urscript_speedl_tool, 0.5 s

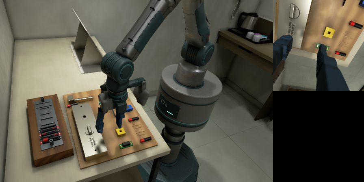R -13 541 518, 5 100 3, 90 -6 43, 60. Base. Camera 658, 7 59 80, 99 -11 0

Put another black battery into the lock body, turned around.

speedl(in_tool([-0.071, 0.225, 0.076, -0.04, -0.01, 0.02]), a=5)
rq_move(86)
set_base([0.000, 0.000, 0.000])
